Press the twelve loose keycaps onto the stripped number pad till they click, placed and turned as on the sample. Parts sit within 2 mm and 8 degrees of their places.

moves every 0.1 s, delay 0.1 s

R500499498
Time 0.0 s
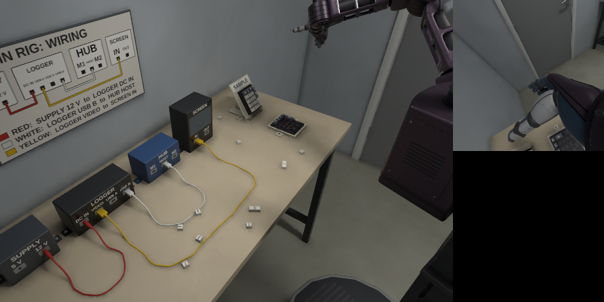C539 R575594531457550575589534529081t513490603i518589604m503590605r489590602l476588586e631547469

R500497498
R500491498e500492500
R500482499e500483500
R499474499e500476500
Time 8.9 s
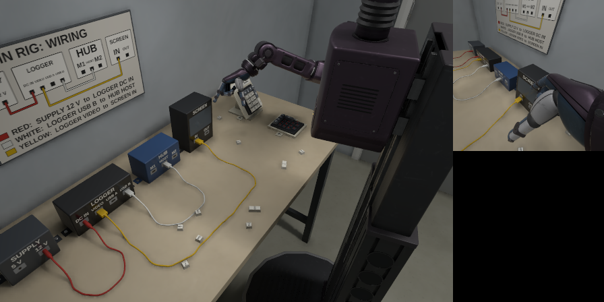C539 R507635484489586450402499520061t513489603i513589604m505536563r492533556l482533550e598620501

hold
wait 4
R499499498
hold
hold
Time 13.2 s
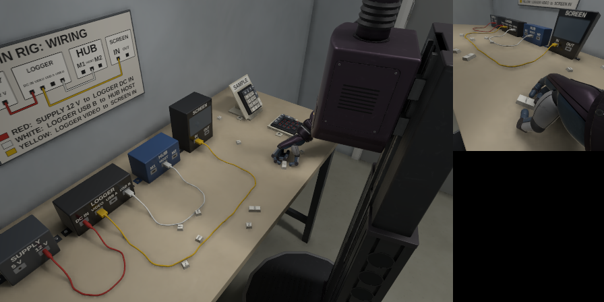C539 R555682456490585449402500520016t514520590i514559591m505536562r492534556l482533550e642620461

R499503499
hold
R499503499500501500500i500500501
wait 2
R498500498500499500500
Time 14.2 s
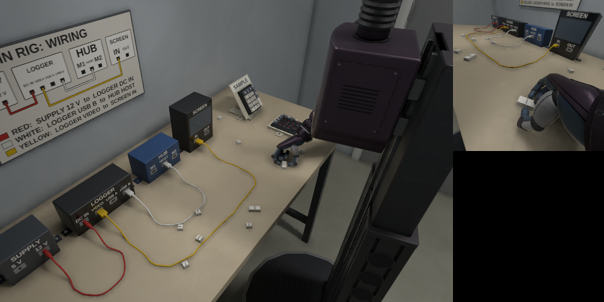C539 R554682455490585449402500519010t514524591i514556592m505536562r492534556l482533550e641620461

Rt500501500i501495500
Rt500502500i500495500
Rt500502500i500495500
Ri500499500
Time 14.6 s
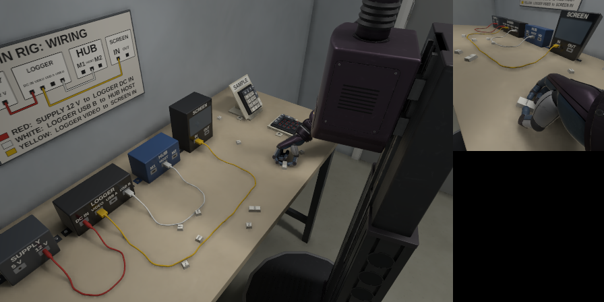C539 R555682455490585449402500519006t514525591i515551592m505536562r492534556l482533550e641620461

Rt500500499i500498498m500500499r500500499
Rl500500499
Rm500500498r500500498
Ri500499500
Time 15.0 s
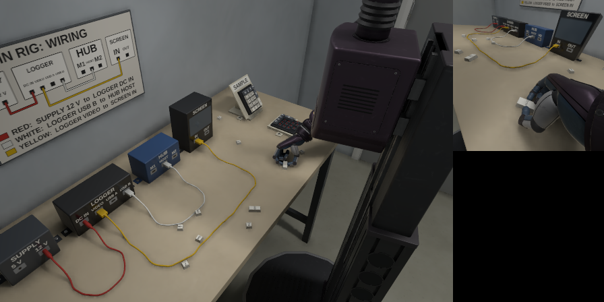C539 R555682455490585449402500519006t514525590i515550592m506536562r492534555l482533549e641620461

hold
hold
R499487500
R499475502500498500500
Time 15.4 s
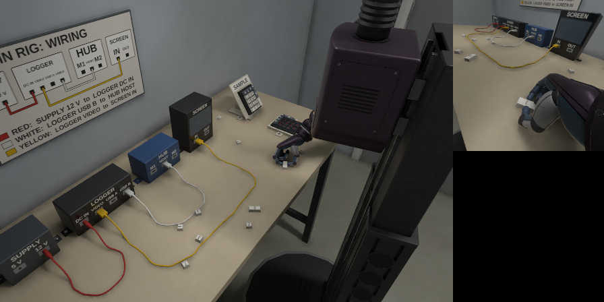C539 R555680455490585449402500519006t514525590i515550592m506536560r492534554l482533549e642620461

R502468512500493500500
R506471522500487500500
R509480532500483500500i500498499e495474549
R511490536499480499500e489479545
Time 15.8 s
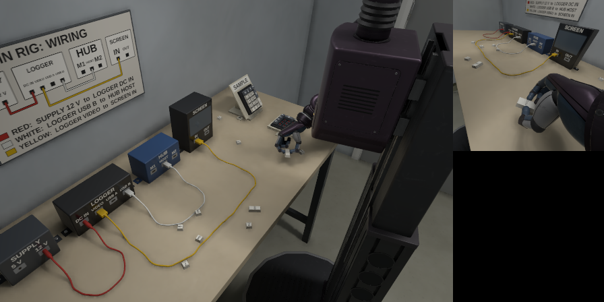C539 R557670461496586448400500508006t514525590i515550592m506536560r492534554l482533549e643614470

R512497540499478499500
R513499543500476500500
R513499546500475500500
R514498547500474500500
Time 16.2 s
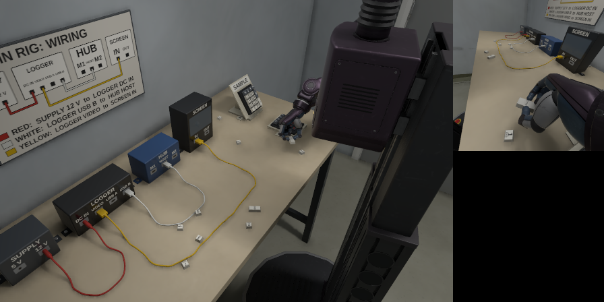C539 R562669477512585449402500478006t514525590i515550592m506536560r492534554l482533549e638607486

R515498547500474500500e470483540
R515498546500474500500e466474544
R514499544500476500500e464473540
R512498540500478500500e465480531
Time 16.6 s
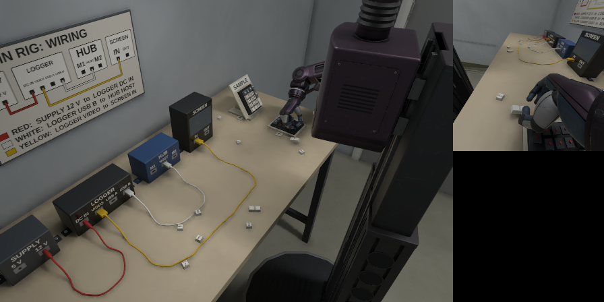C539 R570668497529585456418499443005t514525590i515549591m506536560r492534554l482533549e624599504

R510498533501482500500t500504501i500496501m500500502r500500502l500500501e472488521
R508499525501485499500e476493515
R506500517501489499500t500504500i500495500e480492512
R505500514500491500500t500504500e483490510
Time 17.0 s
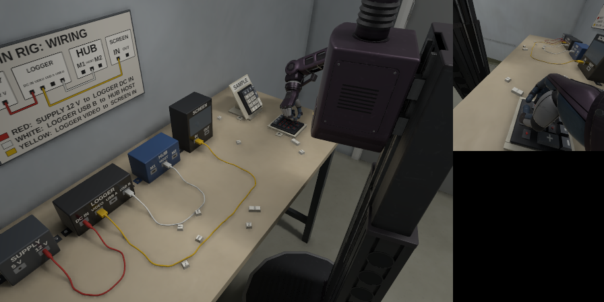C539 R573668508537585463430499428000t514528591i516546592m506536562r492533555l482533550e616595510

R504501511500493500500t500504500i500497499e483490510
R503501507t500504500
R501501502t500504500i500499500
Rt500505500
